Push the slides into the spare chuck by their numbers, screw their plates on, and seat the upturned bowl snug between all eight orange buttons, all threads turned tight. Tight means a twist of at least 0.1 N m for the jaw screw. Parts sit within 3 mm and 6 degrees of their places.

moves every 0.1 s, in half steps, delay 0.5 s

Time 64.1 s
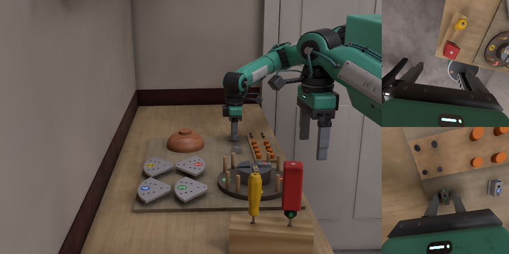C519 R541653665500600500499500400036e598589738 L566592482500600500493500600110e635577433

hold
hold
R502480500500496502500
R500458496500488502500e492480502
R499434482500466500500
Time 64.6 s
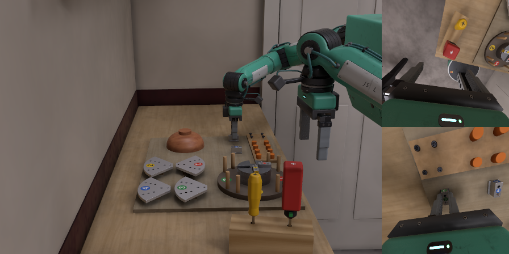C519 R541653665500600500499500400016e598589738 L566592482500600500493500600110e635577433

R496420462500442500500
R493426438500424500500
R490440420500414500500
R489456408500410500500
R489468402500410500500
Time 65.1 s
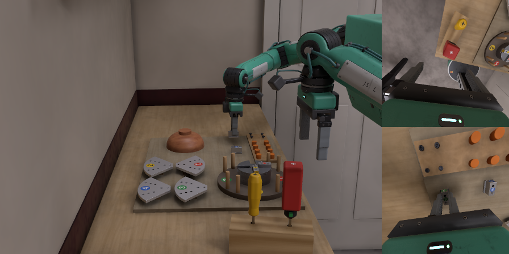C519 R541647664500600500506500400016e598587738 L566592482500600500493500600110e635577433

R487474401502410500500
R487478401500412500500
R489482398498412502500
R489484400500410502500
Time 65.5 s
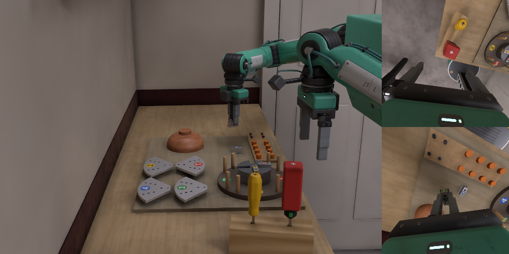C519 R539632650500600500562500421016e587585732 L566592482500600500493500600110e635577433

R487486401500410502500
R487486399500410500500
R487490399500410500500
R487492401500410502500
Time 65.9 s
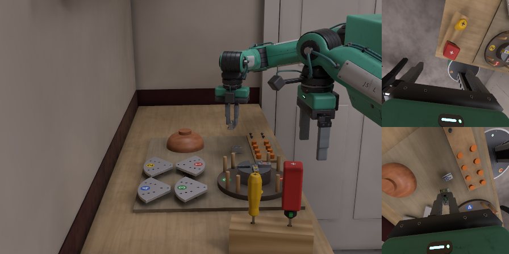C519 R535627627500600500598500479016e570585715 L566593482500600500493500600110e635577433

R487496401498410502500
R489502400498410500500
R489518404500412500500
R490534414500418502500
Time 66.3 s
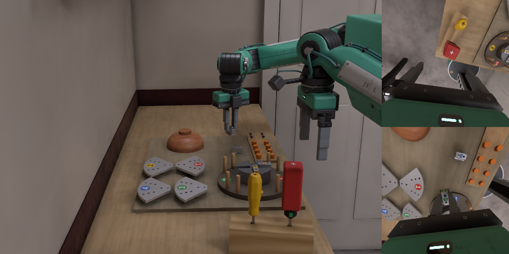C519 R532625604500600501589499546016e557584696 L566593482500600500493500600110e635577433

R493552442498440502500
R497560472498466502500
R500550492498486500500
R502532500
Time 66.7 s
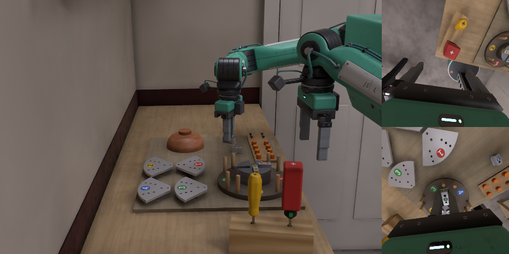C519 R529625581500600500539500592016e549580674 L566593482500600500493500600110e635577433

R502518504500500500500
R502508502
hold
hold
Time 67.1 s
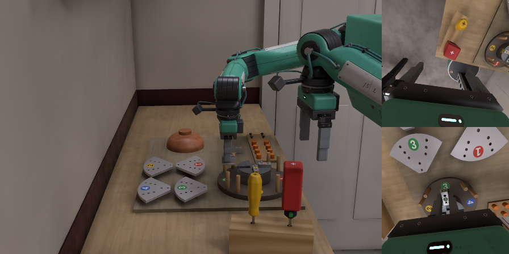C519 R527637570500600500501500600016e548583661 L566593482500600500493500600110e635577433

hold
hold
hold
R502496504
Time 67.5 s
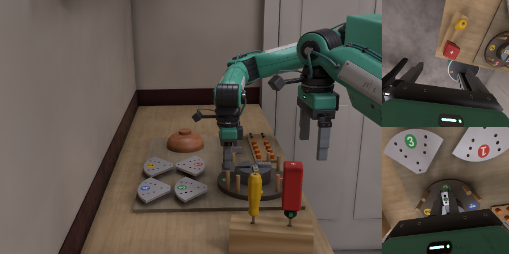C519 R527641570500600500500500600016e549585661 L566593482500600500493500600110e635577433

hold
hold
R502498504
hold
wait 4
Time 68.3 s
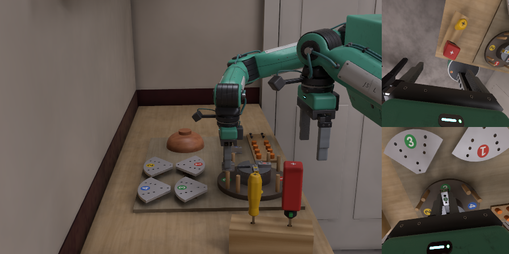C519 R527641570500600500500500600016e549585661 L566593482500600500493500600110e635577433

R510498501502500500500
R518498501
R520498501
R518498501
R514498501
hold
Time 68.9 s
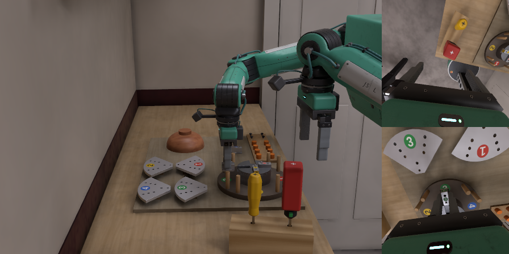C519 R527641570500600500500500600016e549585661 L566593482500600500493500600110e635577433

hold
R502500502
R490500503
R488498503
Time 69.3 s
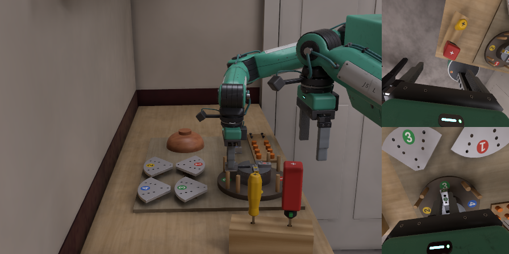C519 R530641570499600501501499600016e549585661 L566593482500600500493500600110e635577433

hold
R500498502500500502500
hold
hold
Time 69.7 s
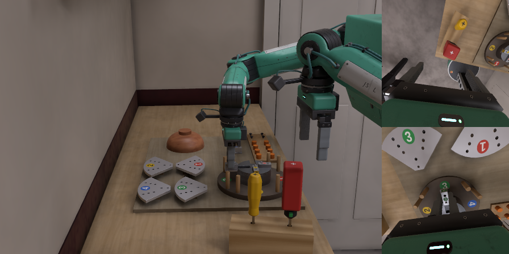C519 R529641570500600501500499600016e549585661 L566593482500600500493500600110e635576433

R508496502
R514496501500500498500
R516498503
R514498503
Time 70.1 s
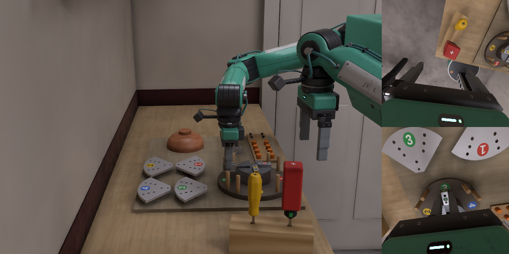C519 R528641570500600501500499600016e549585660 L566593482500600500493500600110e635577433

hold
R512498503502500498500
hold
hold
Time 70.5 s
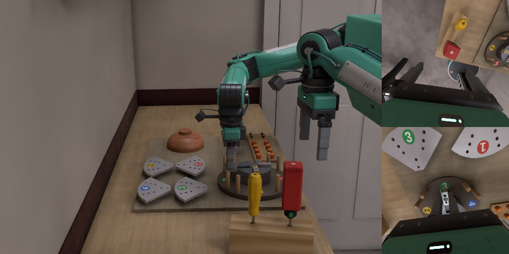C519 R530641570500600501500499600016e549585661 L566593482500600500493500600110e635577433

R498500502
R488500503
R488498503
hold
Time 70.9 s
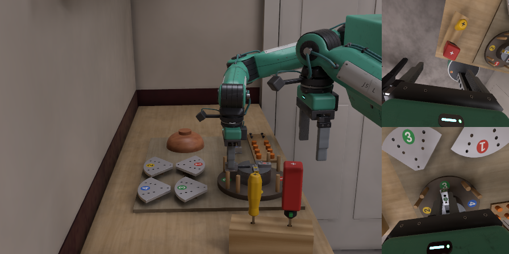C519 R530641570499600501501499600016e548585661 L566593482500600500493500600110e635577433

hold
hold
hold
R508500502
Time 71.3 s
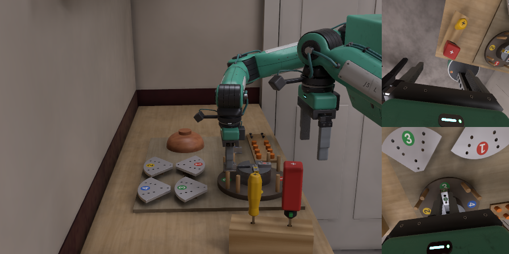C519 R529641570500600502500498600016e548585660 L566592482500600500493500600110e635577433

R514500501500500498500
R516500503
R514498503
hold
R504498502
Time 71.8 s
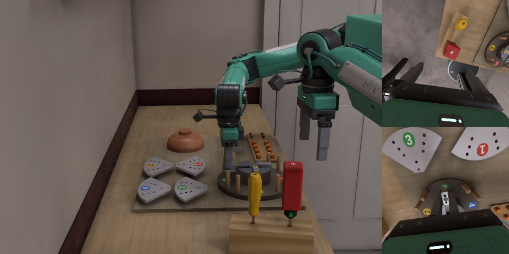C519 R528641570500600502500498600016e548585660 L566593482500600500493500600110e635577433

hold
hold
R516498501
R528498501
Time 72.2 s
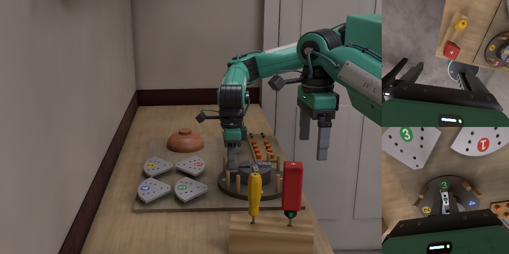C519 R531642570501600502500498600016e549586660 L566593482500600500493500600110e635577433

R532498502
R530498502
R526498503
R522498501
R514498501
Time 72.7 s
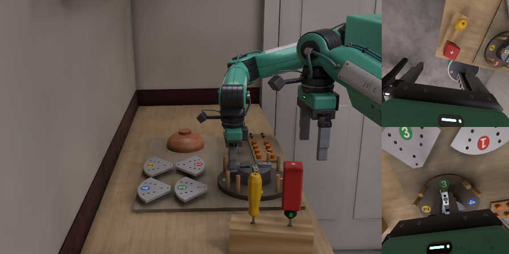C519 R532642570501600502500498600016e549586661 L566593482500600500493500600110e635577433

hold
hold
R502498502500500500516
hold
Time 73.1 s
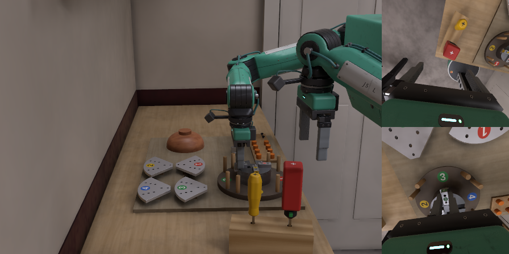C519 R537642570501600501501499600016e549586662 L566593482500600500493500600110e635577433

hold
hold
hold
hold
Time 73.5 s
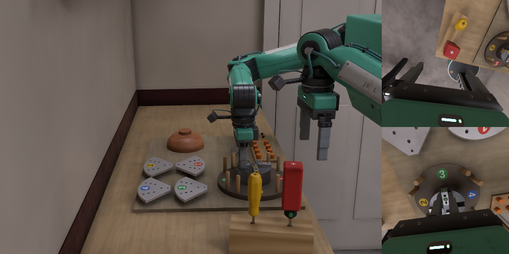C519 R539642570501600502500498600016e549587662 L566593482500600500493500600110e635577433

R502478502500500500504
R502458506500504500500
R503454524498528500500
R504460544498554500500
R503474560500576500500e509510552
R503490566500588500500
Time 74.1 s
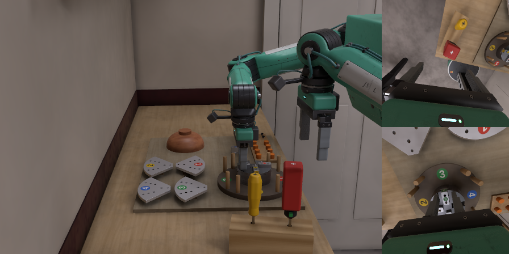C519 R539642570501600502501498600032e549587662 L566593482500600500493500600110e635577433

R505502566498594500500
R503502566500596500500
R504504568500594500500
R504506568500594500500
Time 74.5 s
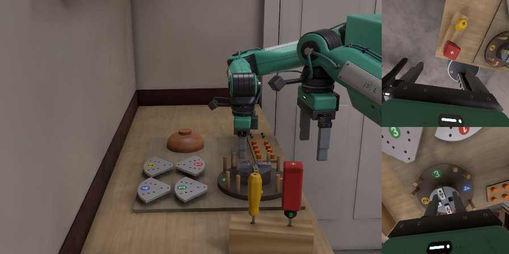C519 R539633575501600501522499598036e549583667 L566593482500600501493499600110e635577433

R503506566500596500500
R503506566500596500500
R505508566500594500500
R505510566500594500500
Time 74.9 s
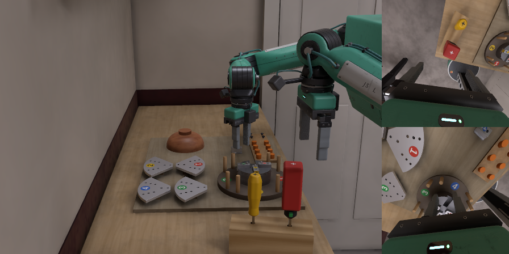C519 R540632587501600499574500567036e552588680 L566593482500600501493499600110e635577433

R503510566500594500500
R504510568500596500500
R504512568500596498500
R503514566500594498500
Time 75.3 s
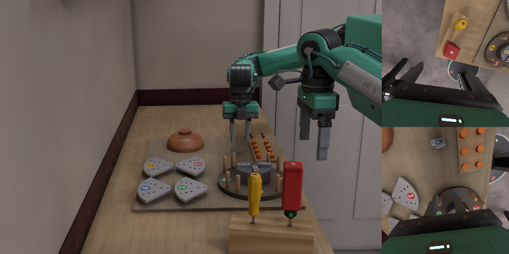C519 R540634604500600499600500491036e559591694 L566593482500600501493499600110e635577433

R503520564500590500500
R503528560500580500500
R504532542500550500500
R503530520500520500500
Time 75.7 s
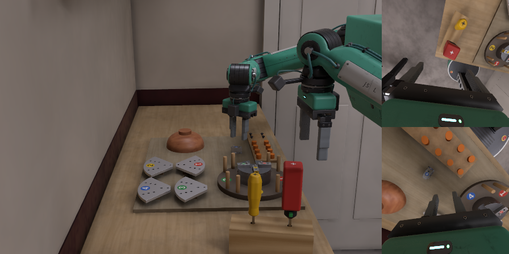C519 R541636618500600499569500427036e567595706 L566593482500600501493499600110e635577433

R502522506
R502512502
hold
hold
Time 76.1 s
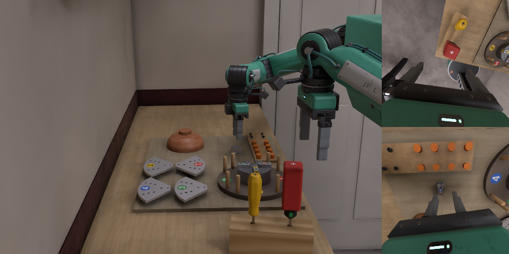C519 R541641632500600499507499400036e577598717 L566593482500600501493499600110e635577433

hold
R500498502
hold
hold
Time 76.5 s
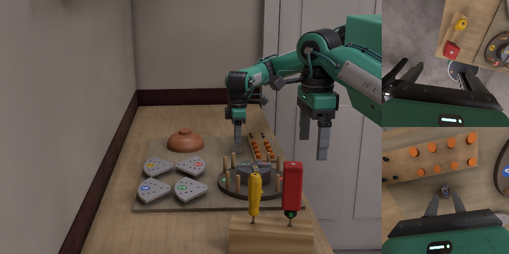C519 R541646634500600500498500400036e579600719 L566593482500600500493500600110e635577433

hold
hold
hold
R502500500
hold
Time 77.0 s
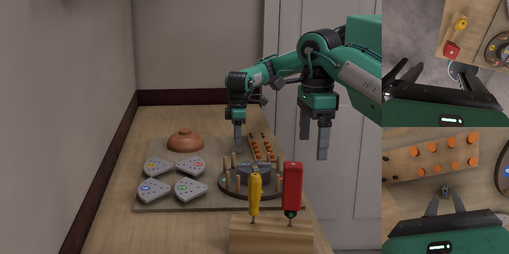C519 R541646634500600500499500400036e579600719 L566593482500600500493500600110e635577433

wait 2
R502514502
R502528500
R502530500
R502524502
R502514502
R502504502500498500500
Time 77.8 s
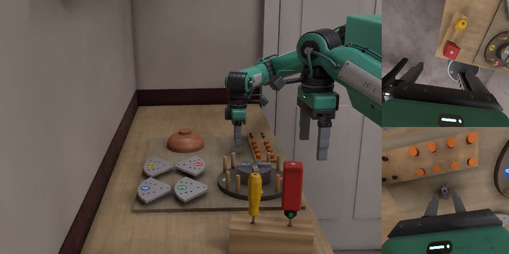C519 R541646634500600500499500400036e579600719 L566593482500600500493500600110e635577433

hold
hold
R502498500500500500464
hold
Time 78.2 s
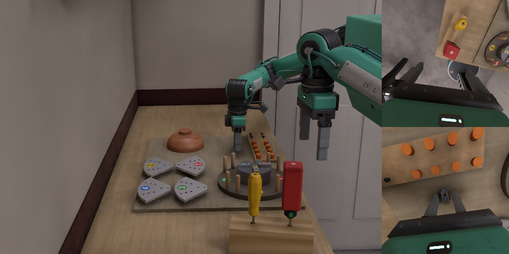C519 R541653634500600500499500400036e580603718 L566593482500600500493500600110e635577433

hold
hold
hold
hold
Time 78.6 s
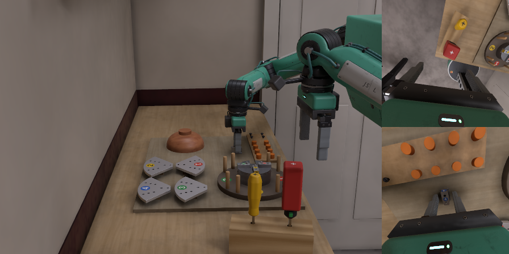C519 R541653634500600500500500400036e581603718 L566593482500600500493500600110e635577433

R502478500500496500500
R502454498500486500500
R505430482500456502500
R508414460500428502500
R512422429502412500500
R515442407502408500500e430470426
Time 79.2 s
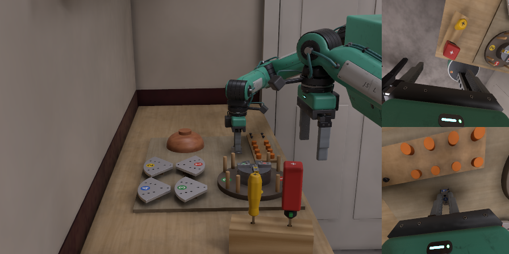C519 R541653634500600500500500400016e580603718 L566593482500600500493500600110e635577433

R519458395500406500500e428456418
R518468391500406500500e433460409
R518484393500408500500e447482407
R517504401498414500500e461494410
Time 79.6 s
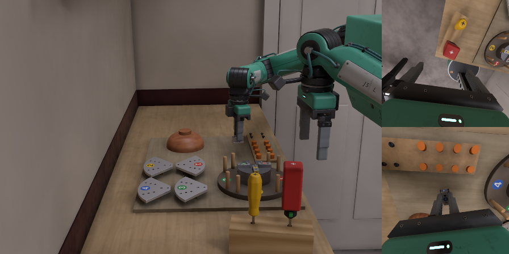C519 R542639629499600500531500405016e575597715 L566592482500600500493500600110e635577433

R513532433498436502500
R508554466498460502500
R505550490498480500500
R502532500
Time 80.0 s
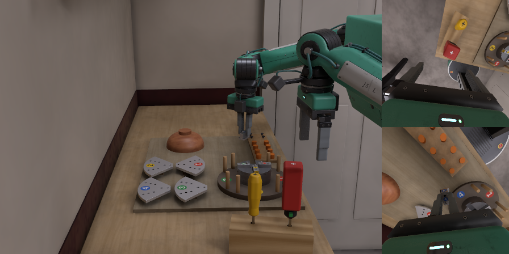C519 R545629607500600501586500449016e559589697 L566593482500600500493500600110e635577433

R500518502500500500500
R502508502
hold
hold
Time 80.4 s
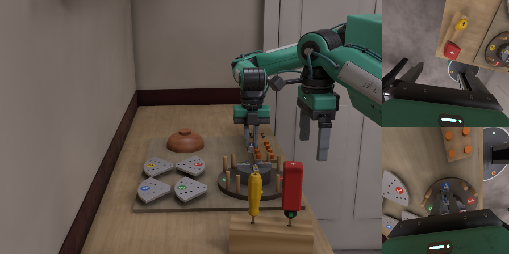C519 R548636591500600500600500497016e554590683 L566593481500600501493499600110e635577433

hold
hold
hold
hold
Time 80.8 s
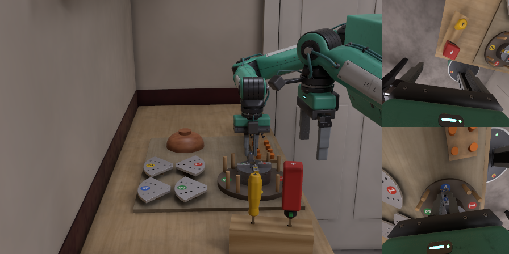C519 R548641590500600500600500500016e555593683 L566593482500600500493500600110e635577433

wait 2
R502498494502500498500
R503498486
R503498482
R501498486500498500500
R502496494
R502496498
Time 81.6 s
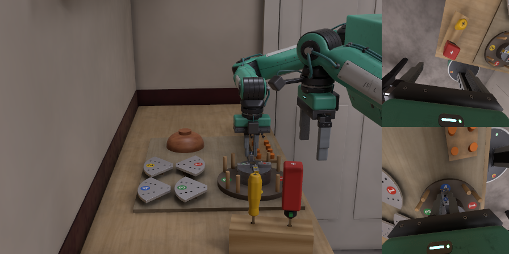C519 R548641590500600500600500500016e555593683 L566593482500600500493500600110e635577433

hold
hold
R503496488
R503496476
